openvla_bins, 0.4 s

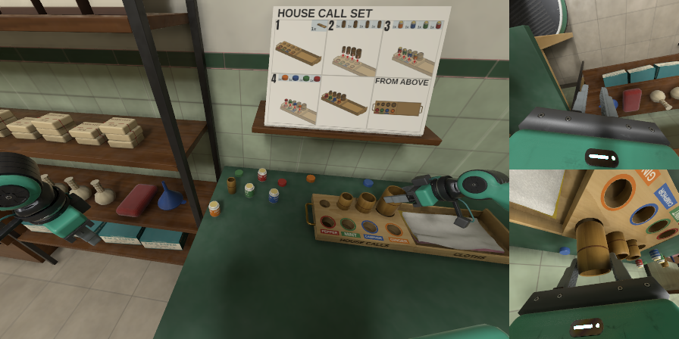R 465 86 648, -36 24 90, -83 36 -43, 57. L -389 158 459, -1 67 74, -88 -35 31, 24. Base. Head -8 40. Camera 1416, 0 -76 -64

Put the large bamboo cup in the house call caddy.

128 139 138 128 128 128 126 128 128 128 128 128 128 55 128 128 128 128 128
